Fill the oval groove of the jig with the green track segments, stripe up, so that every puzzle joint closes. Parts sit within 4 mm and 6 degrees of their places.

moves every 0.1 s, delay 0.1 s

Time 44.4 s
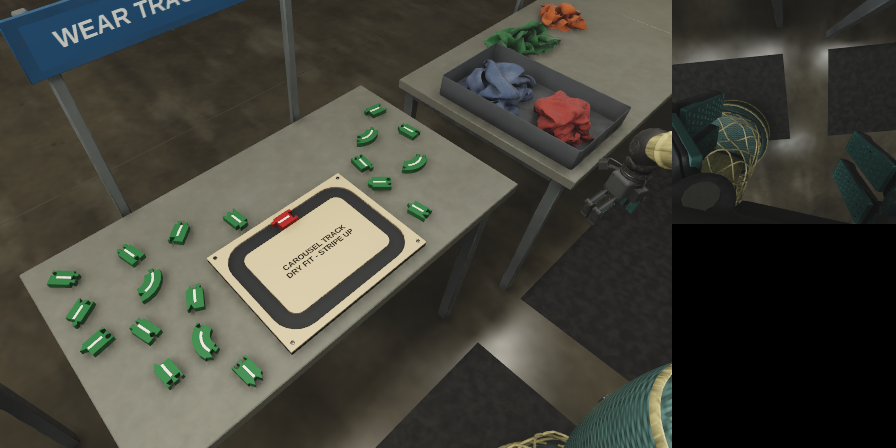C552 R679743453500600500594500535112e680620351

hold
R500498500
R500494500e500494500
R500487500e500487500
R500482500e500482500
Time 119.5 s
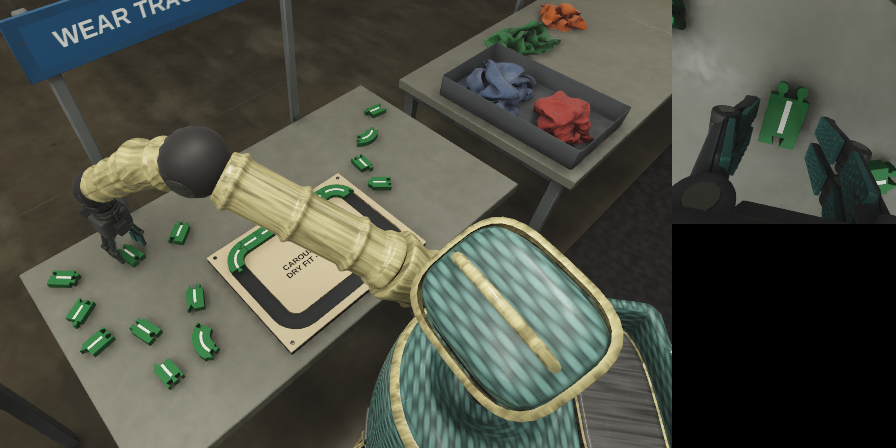C552 R357762437500600500556500583059e442636386

hold
hold
R500503499500499500500
R500507499
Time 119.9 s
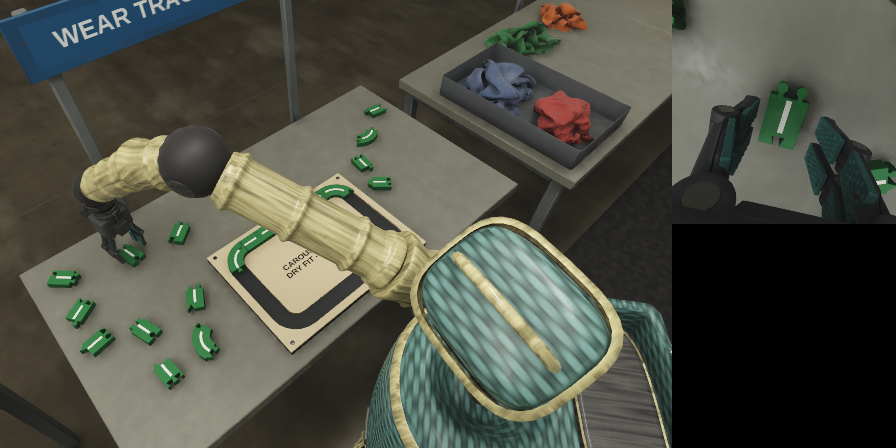C552 R357763437500600500556500583059e442636386

R500511499
R500513499
R500511499
R500508500
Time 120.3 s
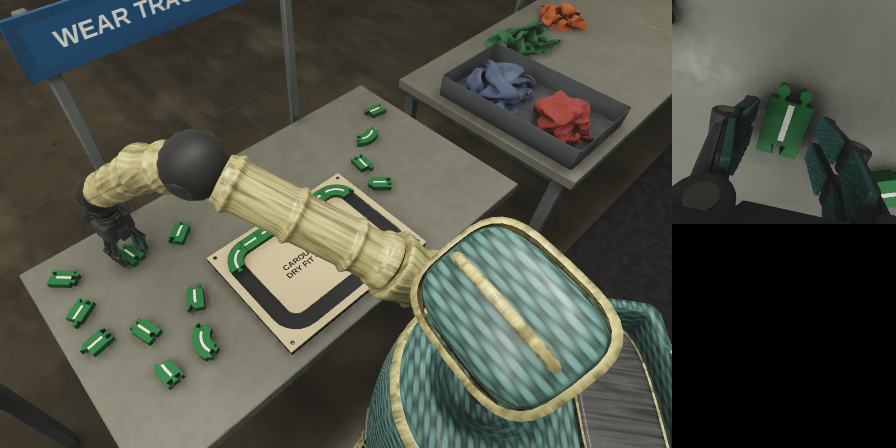C552 R357768436500600500556500583059e441639387

hold
hold
hold
hold
R500500499500500500475
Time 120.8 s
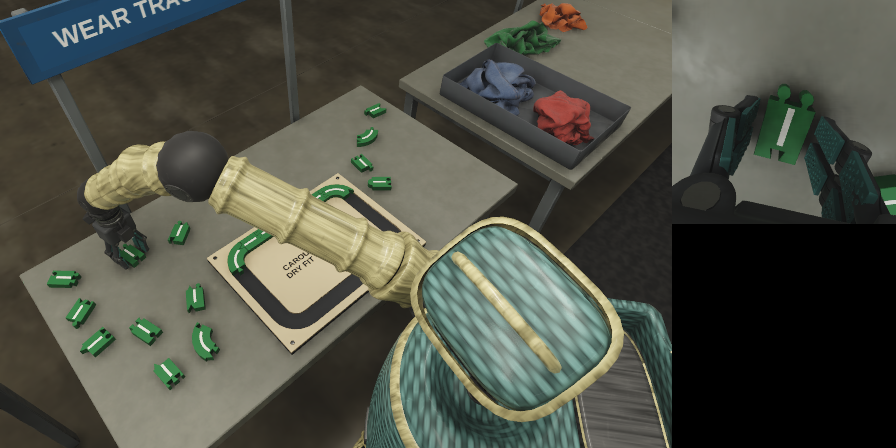C552 R357769436500600500556500583059e441640387

hold
hold
hold
hold
hold
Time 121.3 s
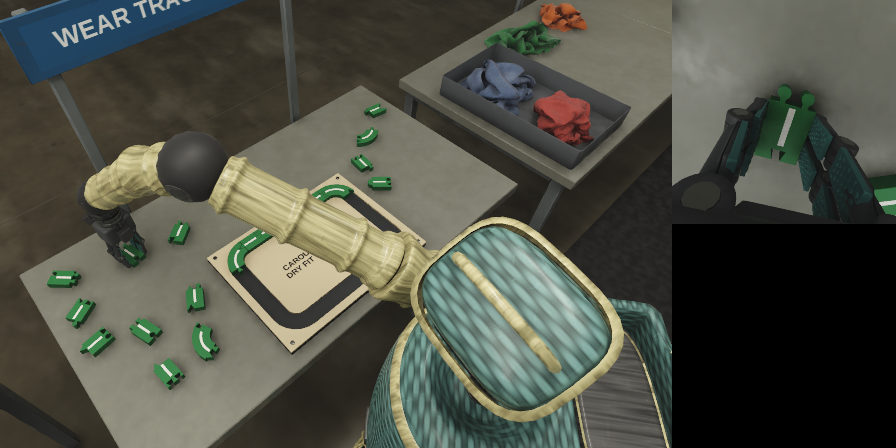C552 R357769436500600500556500583042e441640387

R501496500500499500500
R501489500501498500500
R503481499501495500500
R507474497500488500500
R513476496500479500500
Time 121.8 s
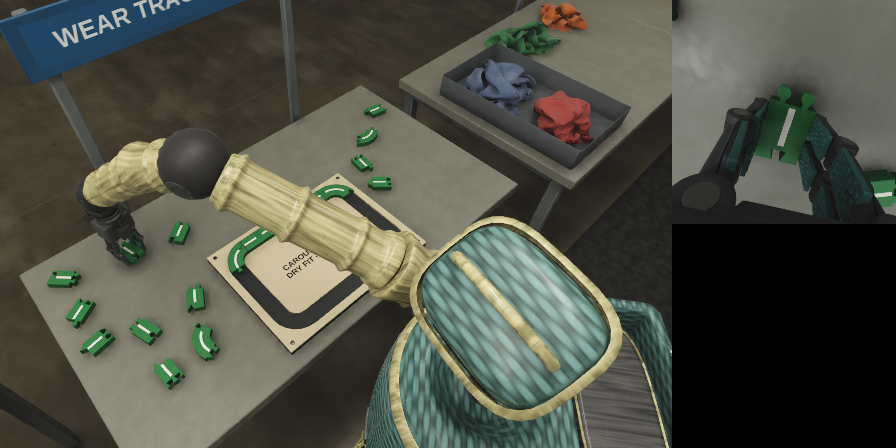C552 R357765436500600501552500585042e442637387

R520483495500471500500
R528491493500465499500
R535496491499462499500
R540498489499461499500
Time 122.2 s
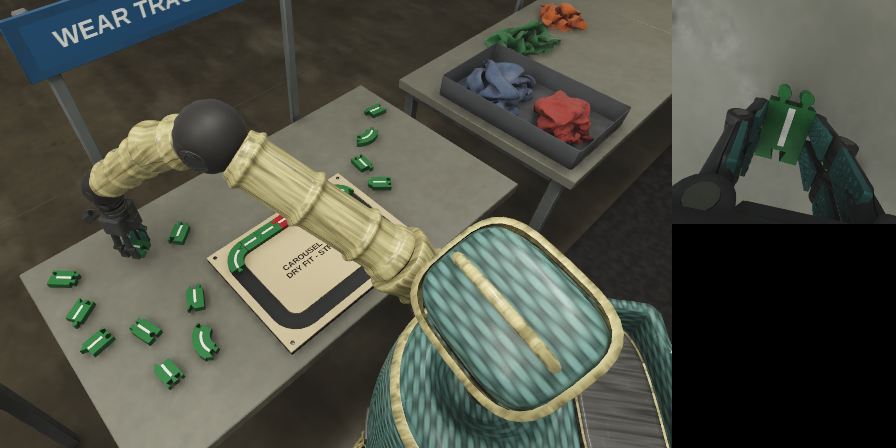C552 R366757434500600501513499599042e451625392

R543499489500461500500
R545499489500462500500e530475519
R545499489500462499500
R545499489500461499500
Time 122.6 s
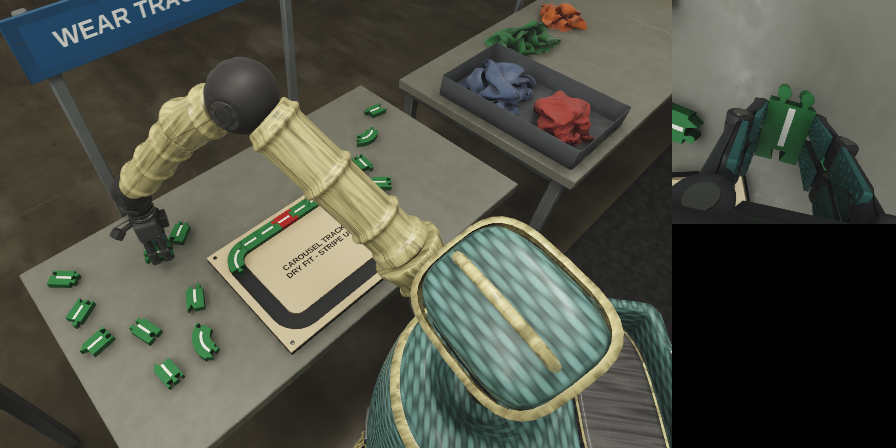C552 R385757430499600500455499589042e464613401

R545500489500461499500
R545500489500461499500
R545499488499461499500
R545499488499462499500
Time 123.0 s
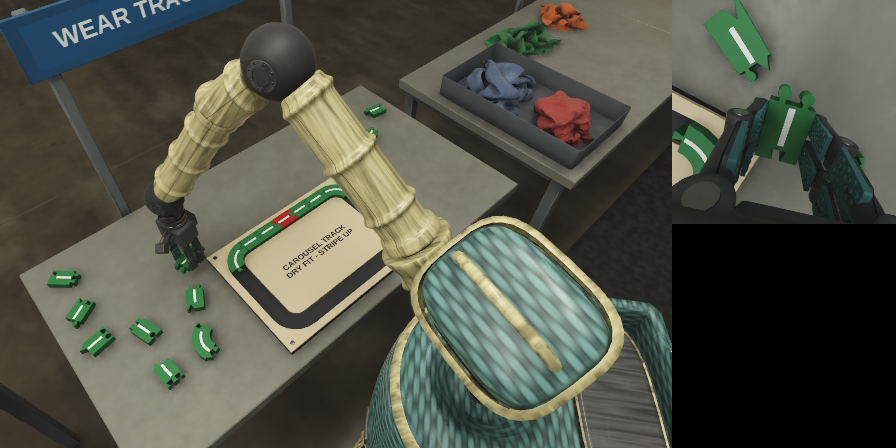C552 R405757425499600501412499548042e478605411

R545499489500462499500
R543500490500462499500
R540500490500461499500
R535501491500462499500
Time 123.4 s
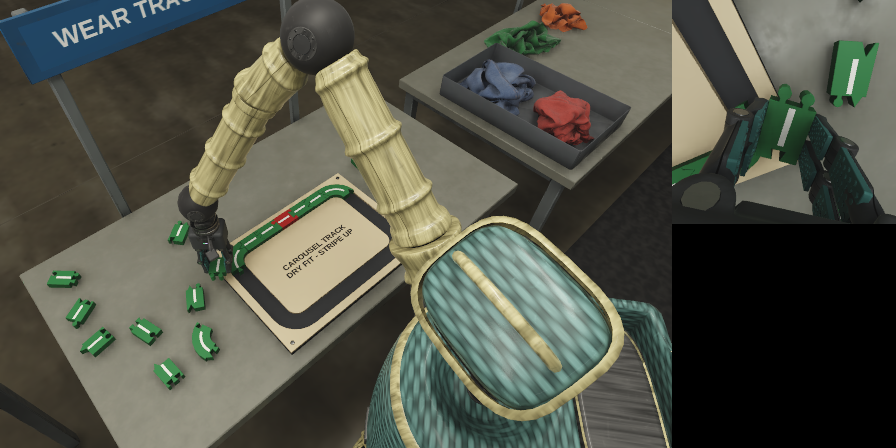C552 R424757421500600500400500490042e493600421

R528503493500465500500
R520505495500471500500
R512505497500479499500
R506504498500488499500
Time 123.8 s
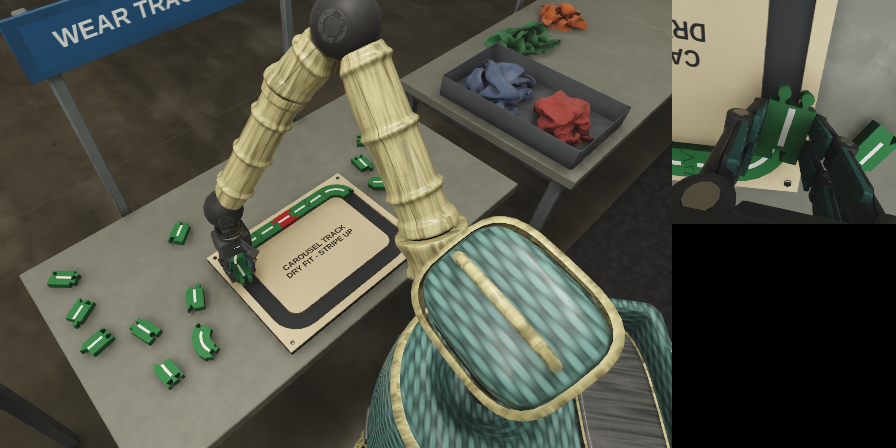C552 R437759418499600500419500441042e503601430

R502503499
R501502499500499500500
hold
hold
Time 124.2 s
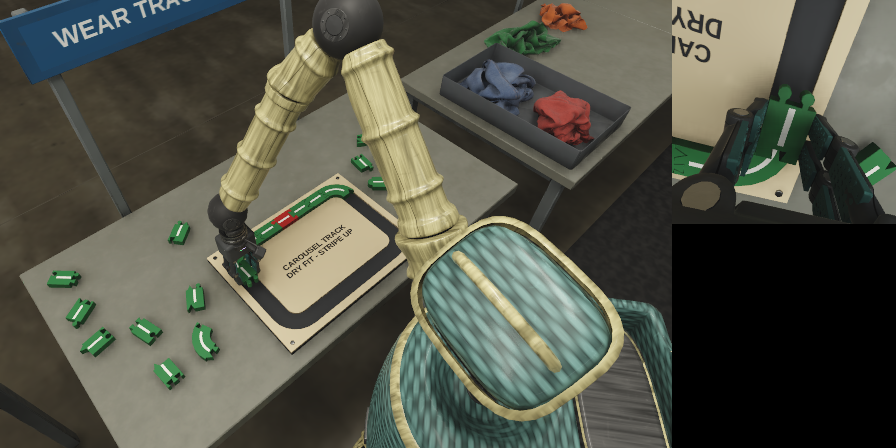C552 R439760418500600500426500432042e504602432

hold
R500501500
R500502500
R500502500
R500503500500499500500
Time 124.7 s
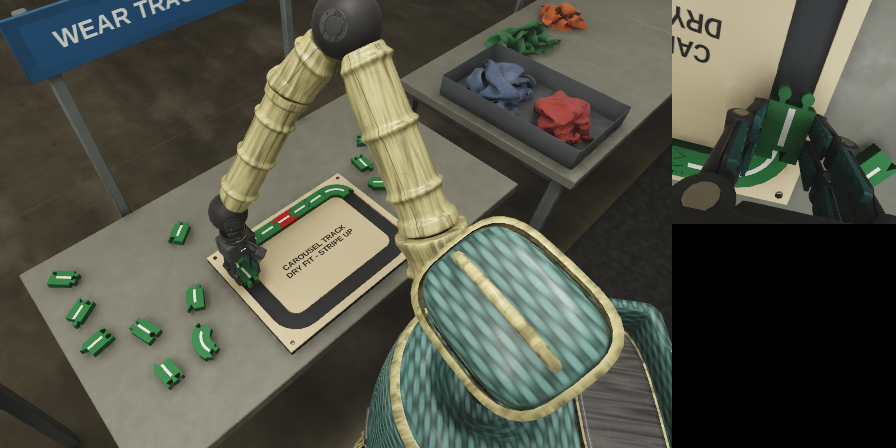C552 R439761418500600500426500432042e503602432

R500505500
R500507500
R500508500
R500508500
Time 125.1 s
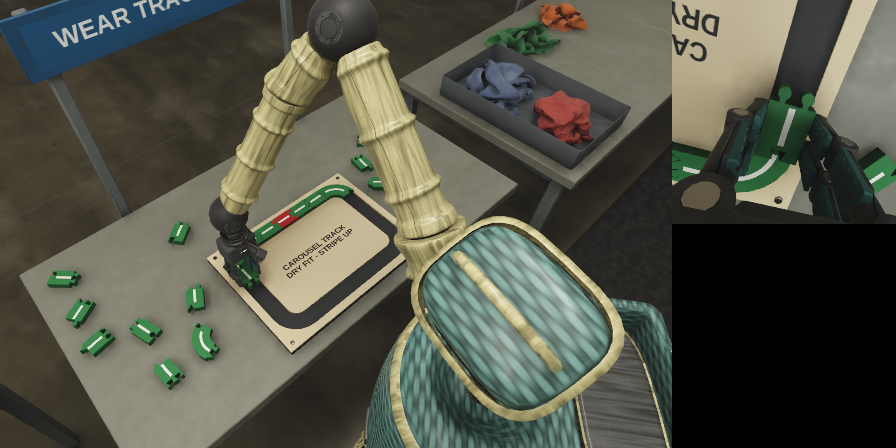C552 R439764418500600500427500432042e500604432

R500506499
R500504499
hold
hold
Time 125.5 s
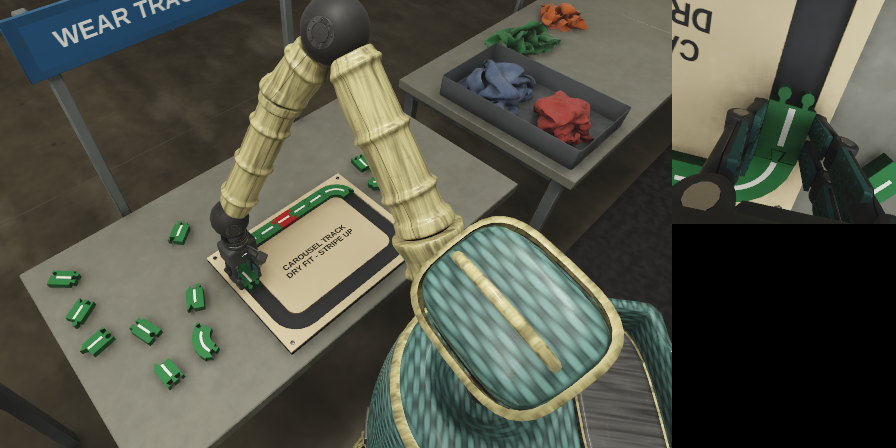C552 R439766418500600500427500432043e498605432

hold
R500500500500500500514
hold
hold
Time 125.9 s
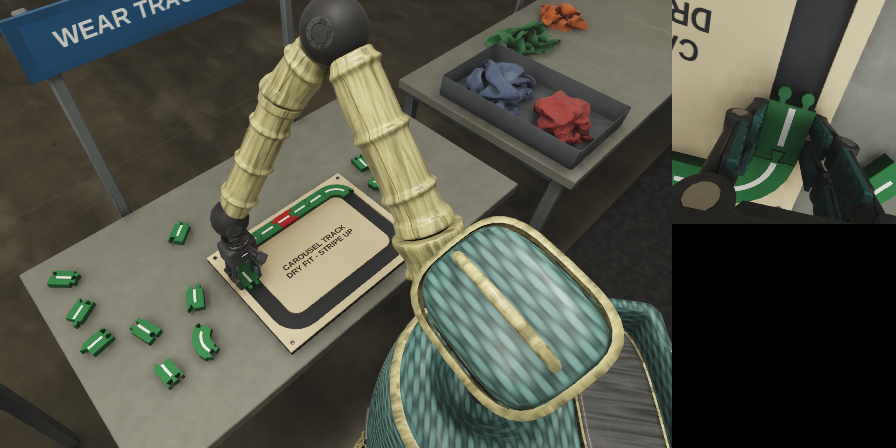C552 R439766418500600500427500432050e498605432

hold
R500499500
R499494499500501500500
R499489498500502500500
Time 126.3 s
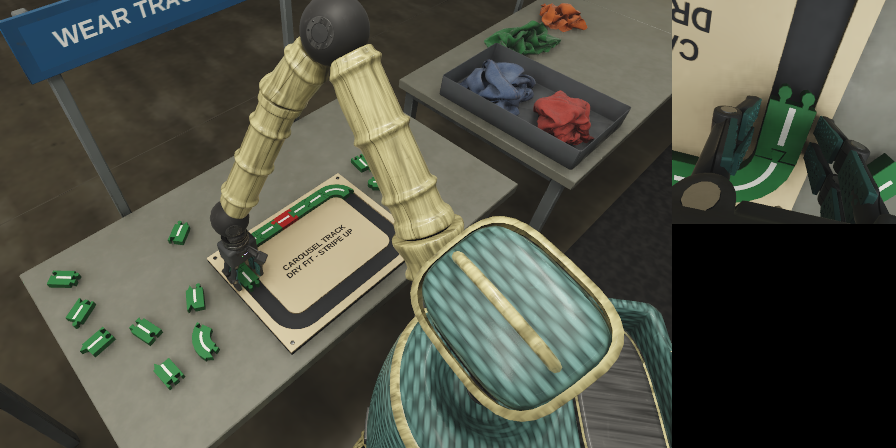C552 R439766418500600500427500432057e498605432

R495485497500505500500
R490484494500508500500
R480488490500513500500
R472493485500518500500
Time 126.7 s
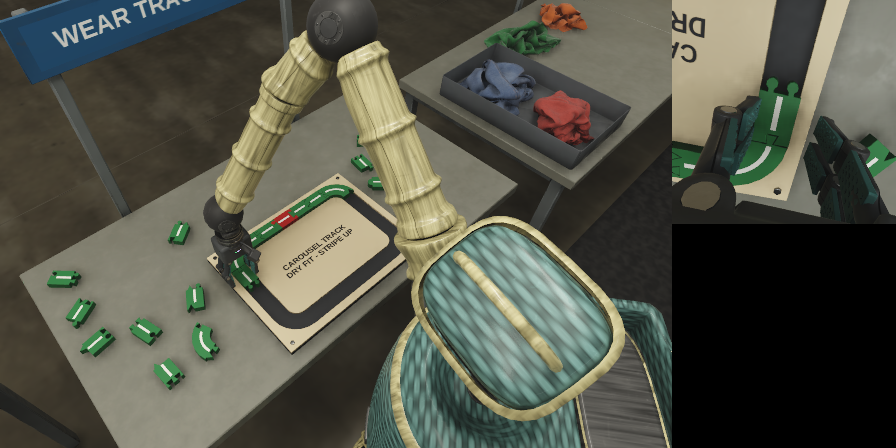C552 R435760416500600500420500440057e501602430

R463498480500520500500
R456500477500520500500
R450500475500521500500
R448500473500521500500
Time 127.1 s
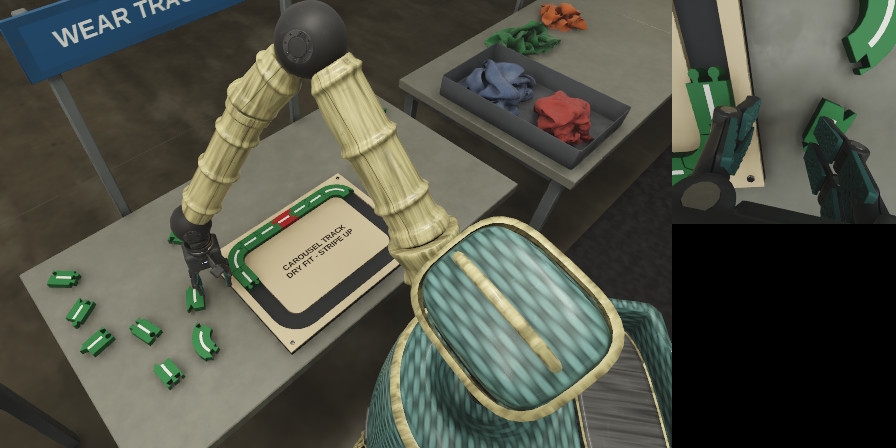C552 R418759407500600500406500466057e489602420

R446500471500521501500
R446499471500521501500
R446499471500521501500e466514464
R446500472500521501500e467516463
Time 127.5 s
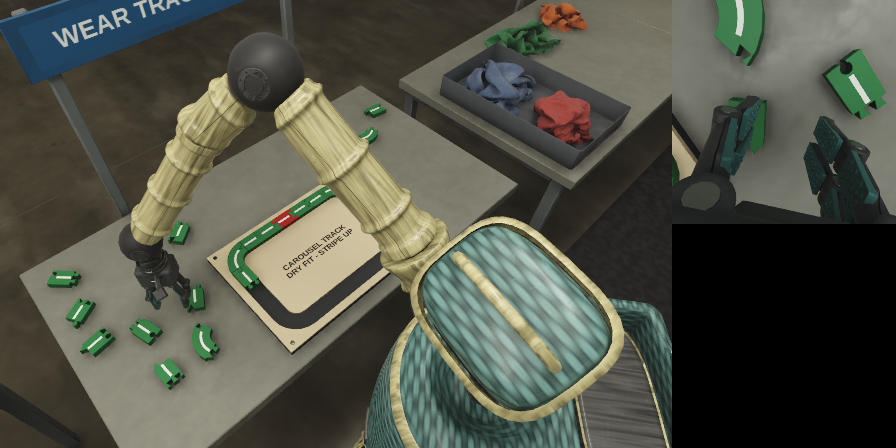C552 R394758394501600500400501499057e472607405

R446500473500521501500e468518465
R447500473500521501500e470519466
R451500474500521501500e472520467
R455501477500520501500e475521469
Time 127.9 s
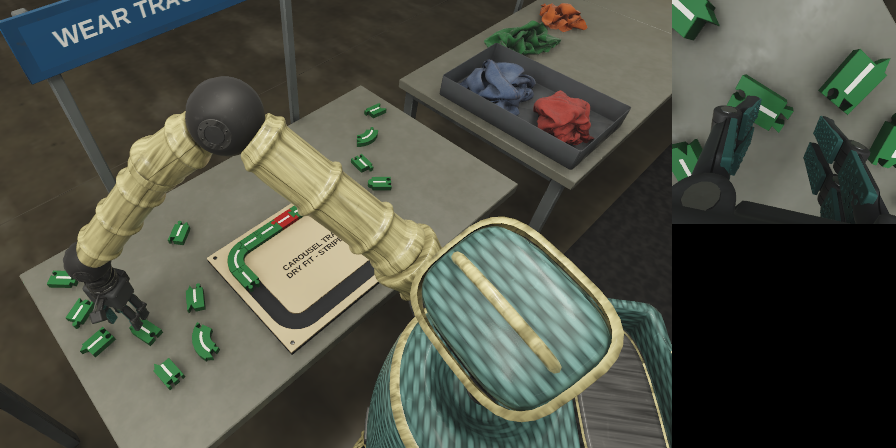C552 R371759381501600500405501531057e458615389

R463503481500519501500
R471505486500518501500
R481506491500514501500
R489507495500509501500
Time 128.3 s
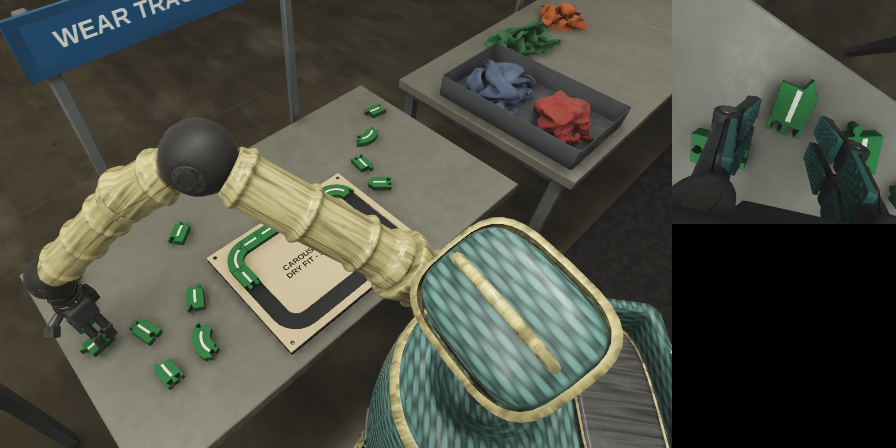C552 R356760373500600500417500556057e448624376

R495505498
R499503500500501500500
R501502500500501500500
hold
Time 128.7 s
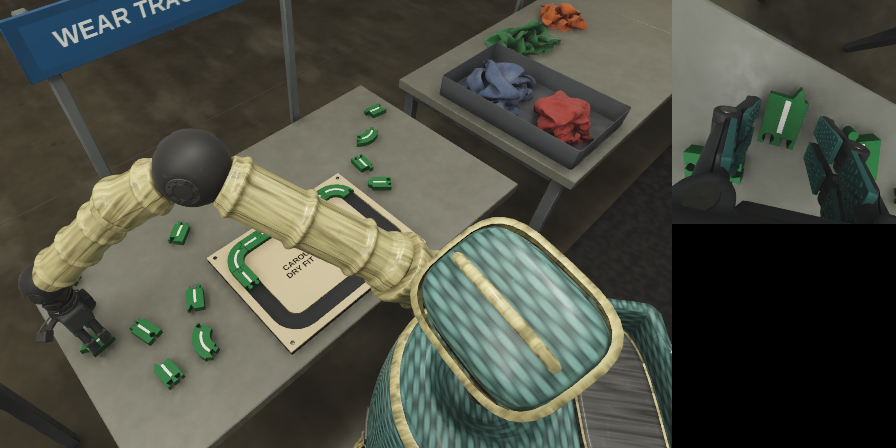C552 R354762372500600500421500561057e446627374

R500500500
hold
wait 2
R501500501
hold
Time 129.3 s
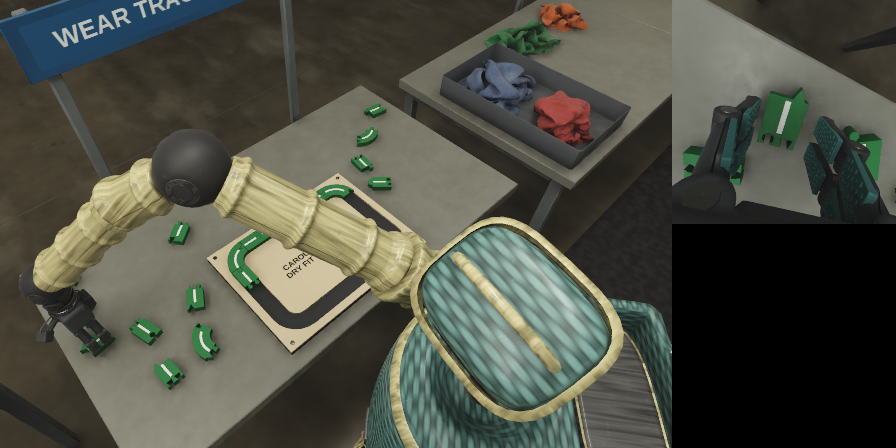C552 R354763372500600500421500561057e446627374

hold
hold
R500503499500499500500
R501507498
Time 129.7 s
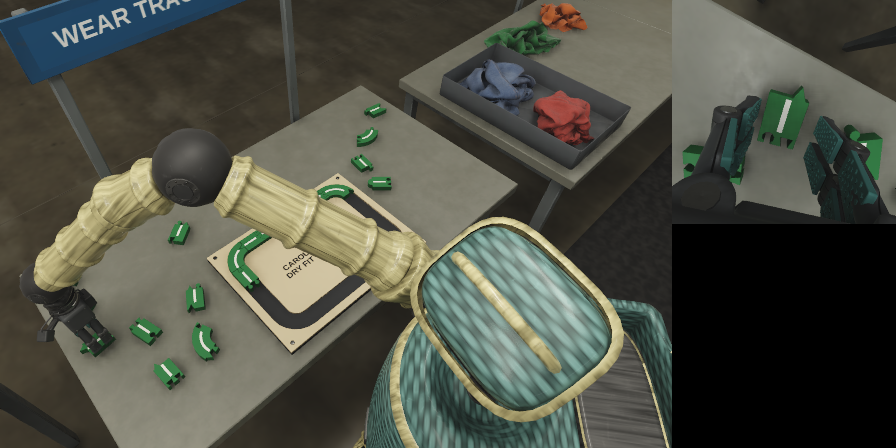C552 R354763373500600500421500561057e446627374

R501510498500499500500
R501511499
R501510500
R501508500
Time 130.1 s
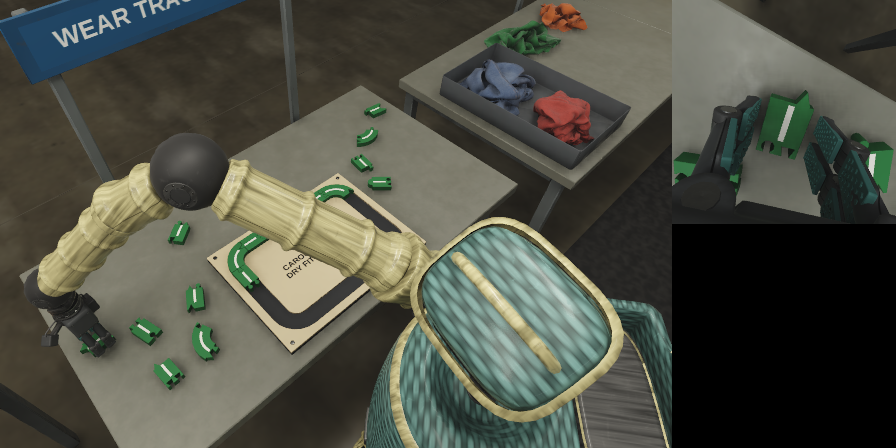C552 R354768372500600500420500560057e444630374

hold
hold
hold
R500500500500500500477
hold
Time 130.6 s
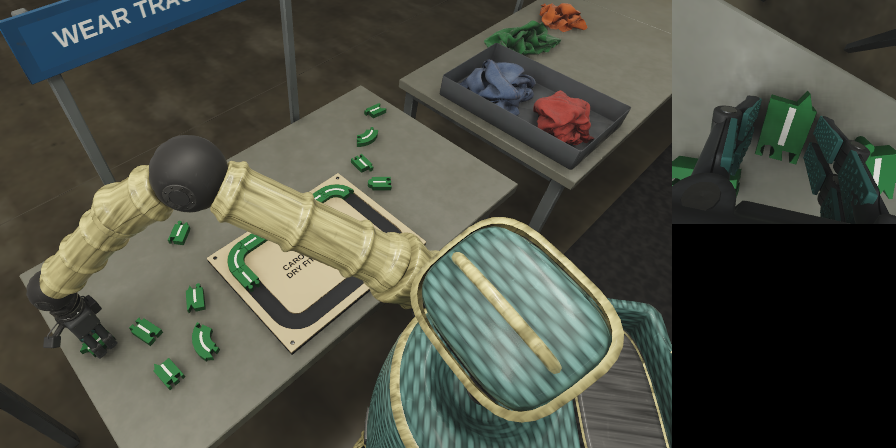C552 R354769372500600500420500560057e444630374

hold
hold
hold
hold
R500496500
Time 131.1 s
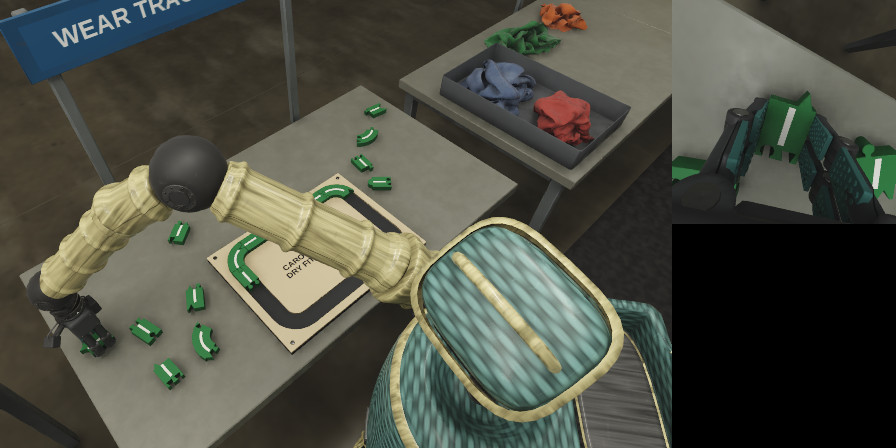C552 R354769372500600500420500560042e444631374

R501489500
R504481502500502500500
R508475505500505500500
R514476510500508500500
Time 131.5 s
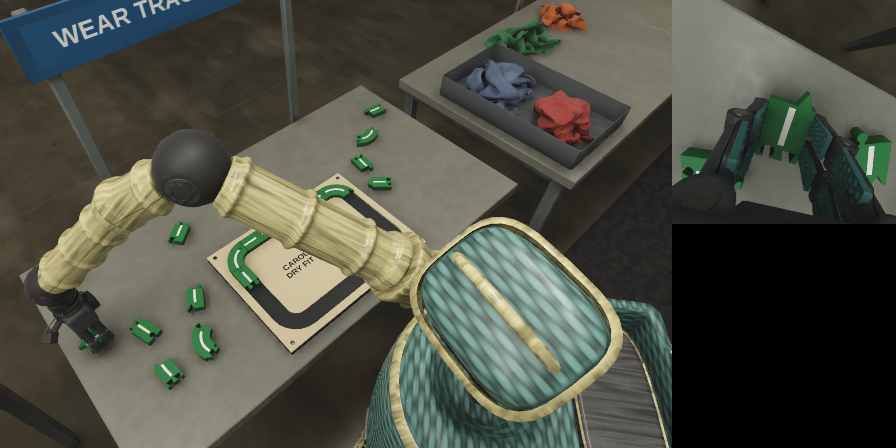C552 R355763373500600500421500562042e446628374

R523483515500511500500
R532491521500513500500
R539496527500514500500
R545499531500514499500
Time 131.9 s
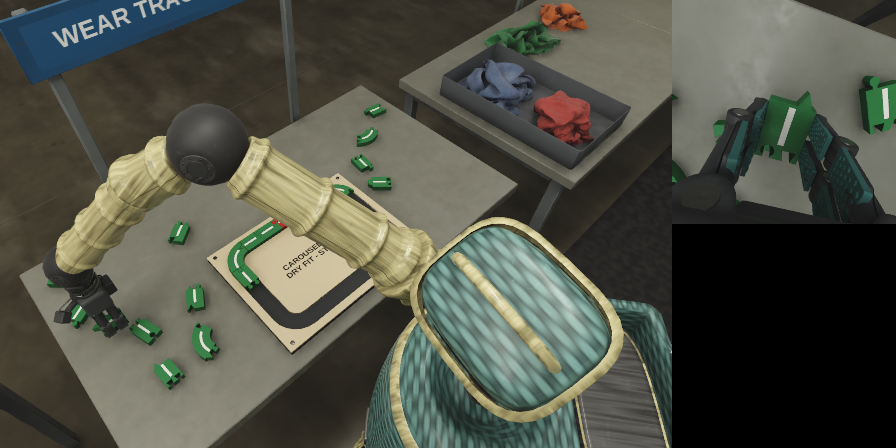C552 R367757381499600500433500575042e453618376

R549499535500514499500
R550499535500514499500
R551499535500515499500e522481509
R551500535501515499500e521482509
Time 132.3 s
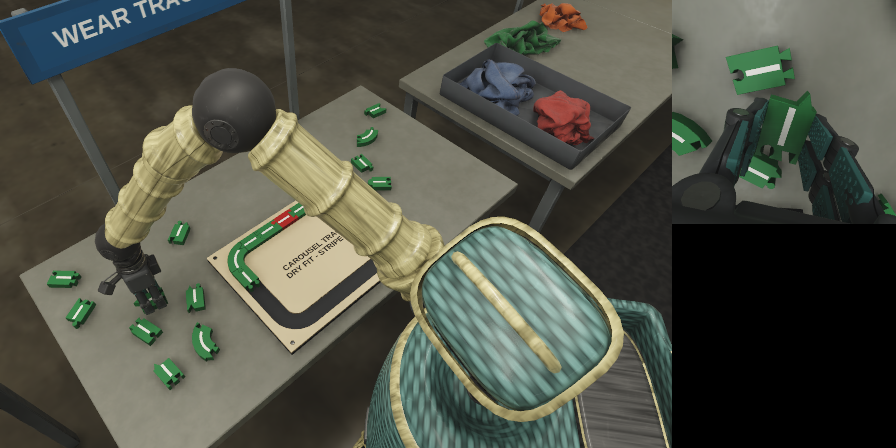C552 R388757396499600499451500587042e463608382

R551500535501514499500e522483513
R551499536500514499500e522485514
R551500536500515499500e522487515
R551499535501515500500e523488516
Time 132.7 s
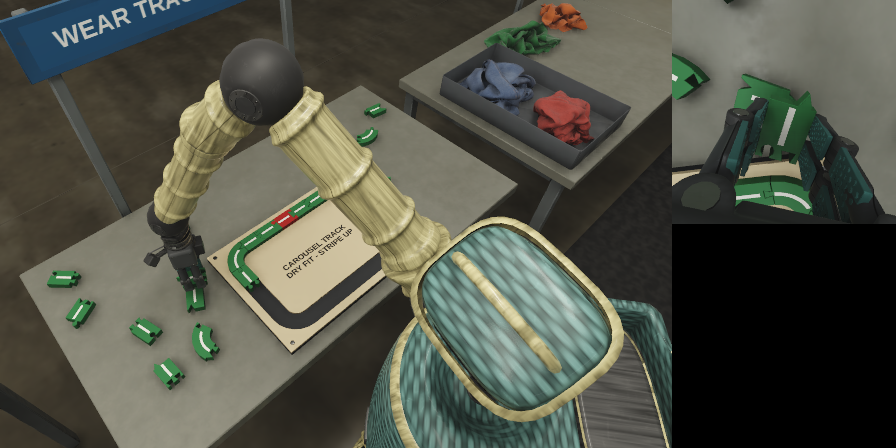C552 R411757413500600499472501596042e473601389

R551499535501514500500e523488516
R551499535500514499500
R550500536500514499500
R550500536501515499500
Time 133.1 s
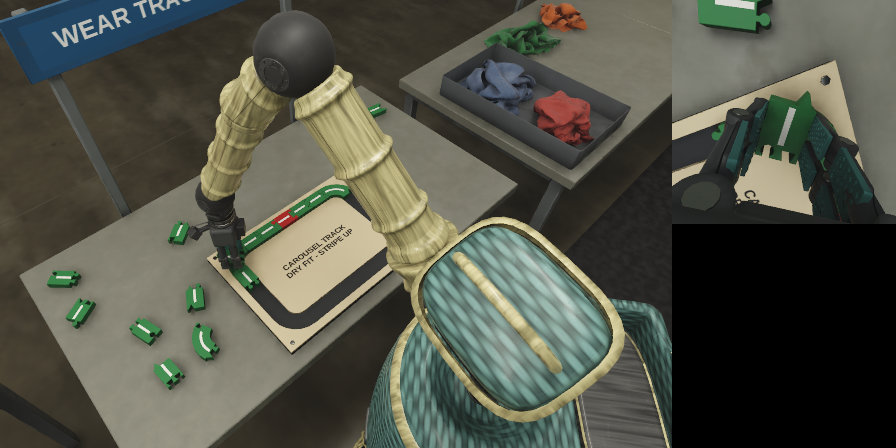C552 R433757428499600499494501600042e484595397

R551500535501515499500
R551499535501514499500
R550499536500514499500
R550499537500514499500
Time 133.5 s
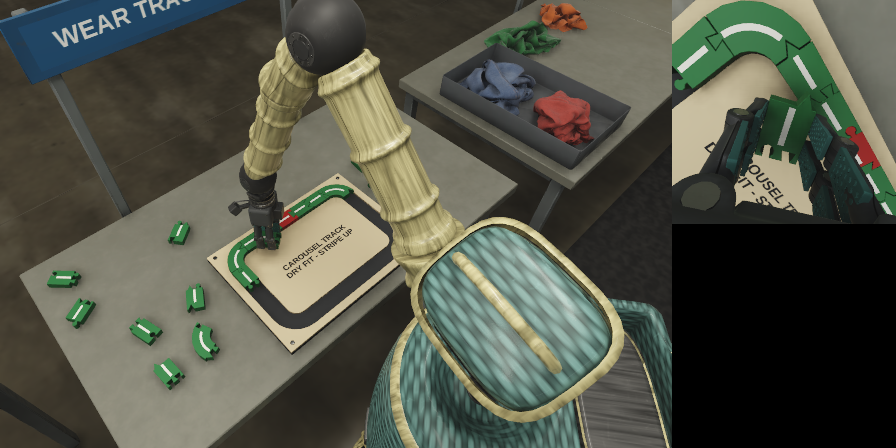C552 R456757444500600500516501599042e495592407

R550500536501514499500
R551499536501515499500
R550498536501515500500
R551499536501514500500
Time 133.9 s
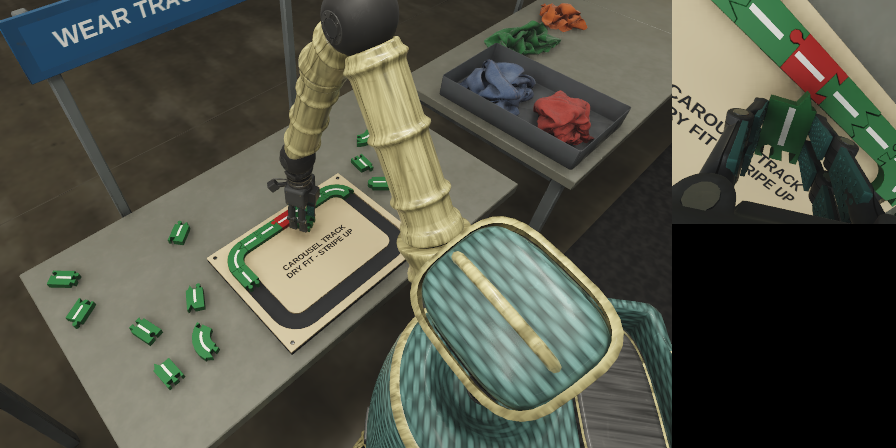C552 R478757460499600499538501592042e508591417

R551500537501514499500
R548500535501515499500
R545500533501515499500
R539500529501514499500
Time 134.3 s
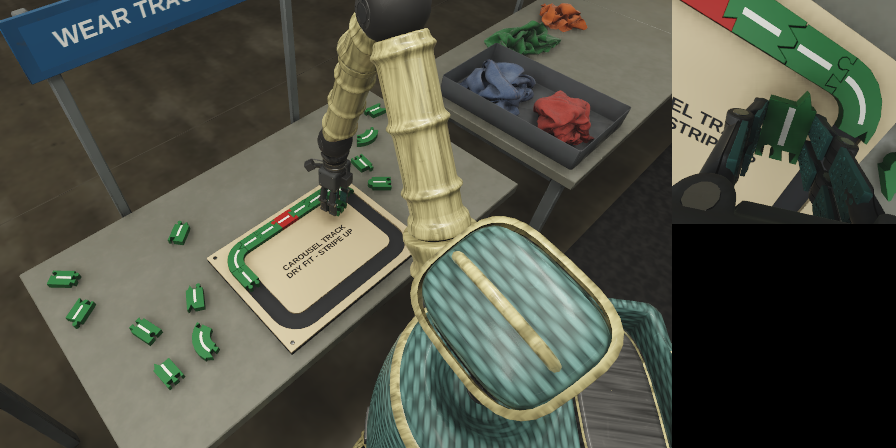C552 R500758476499600499558501582042e521591426

R531502524500513499500
R522503517501511499500
R514504511501508499500
R508503506501504499500
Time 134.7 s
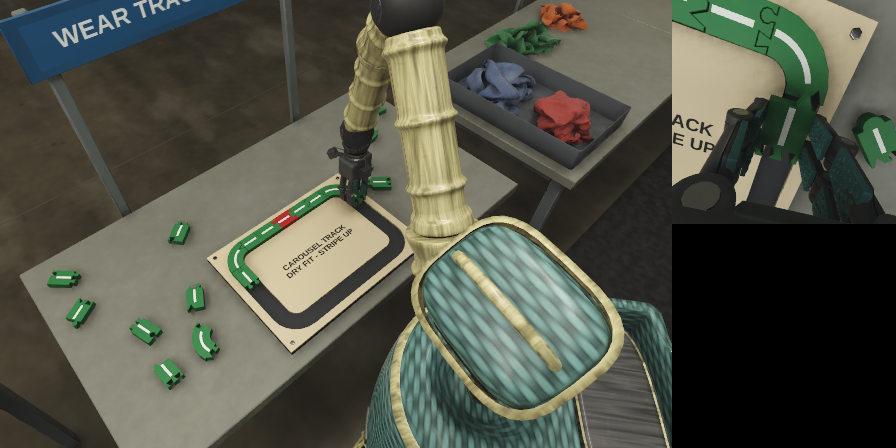C552 R512759485499600500572501570042e527593432

R503502503
R500502500500501500500
hold
hold
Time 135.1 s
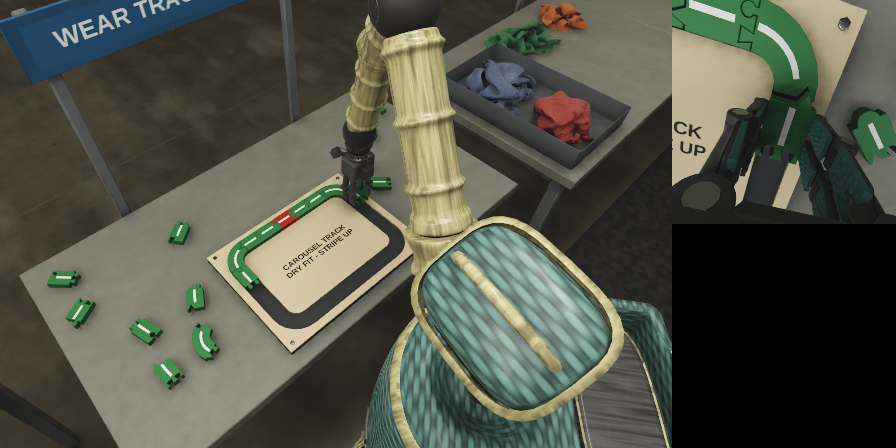C552 R513760486500600500574500567042e526595434

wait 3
R499499499
hold
hold
R500499499
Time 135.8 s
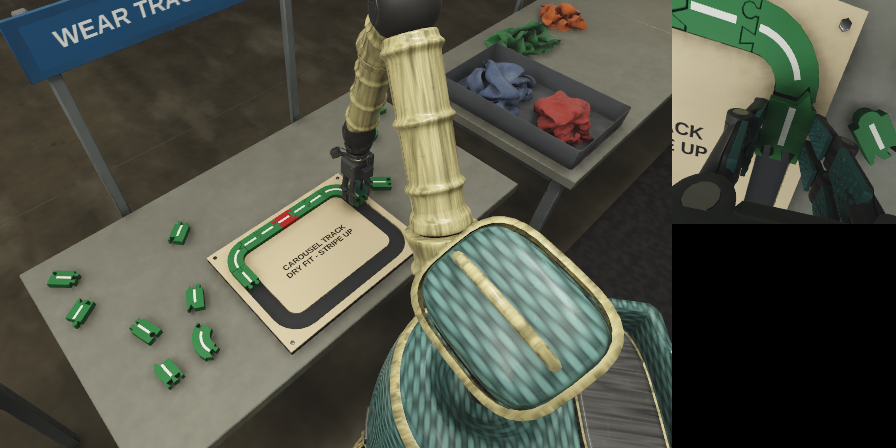C552 R513760486500600500574500567042e526595434

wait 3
R500500500
R501501501500499500500
R501502501
R500502501
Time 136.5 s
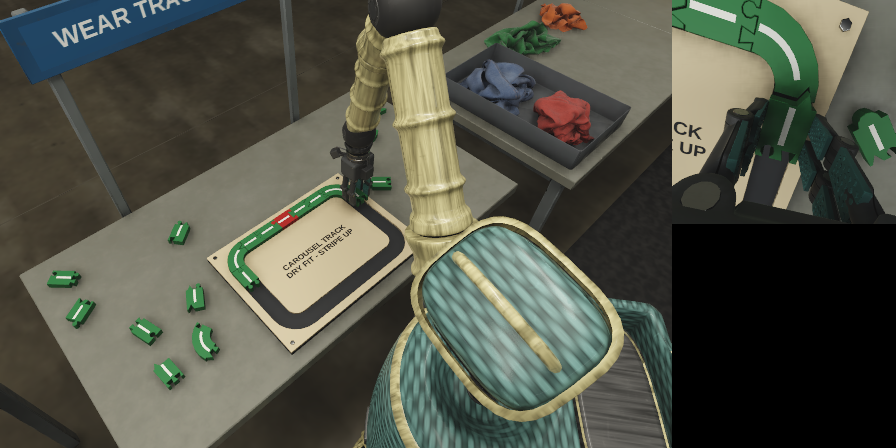C552 R513761486500600500573500568042e526595434

R500502500
R500504500
R500507499
R500508499
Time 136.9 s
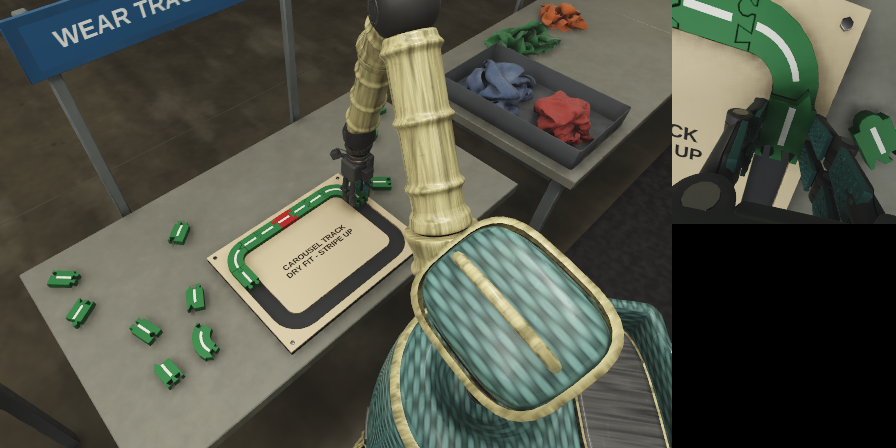C552 R513763486500600500573500568042e526596436

R500508500
R500506500
R500503499
R500501499
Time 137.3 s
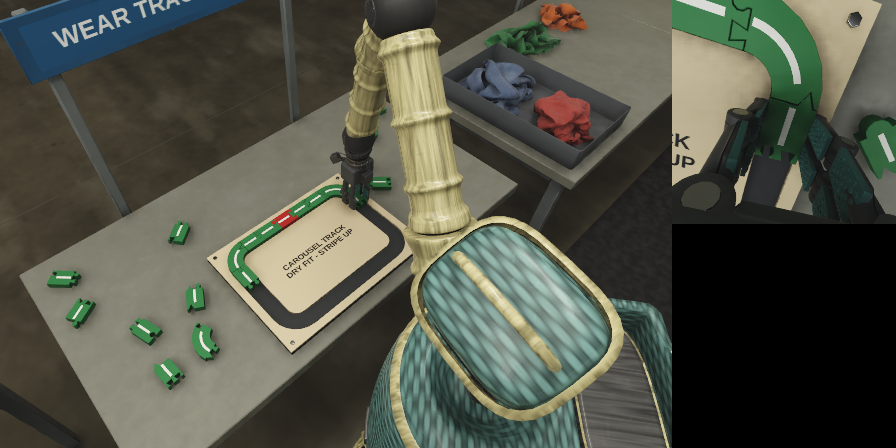C552 R513766487500600500573500568042e525598438

hold
hold
R500499500500500500514
hold
hold
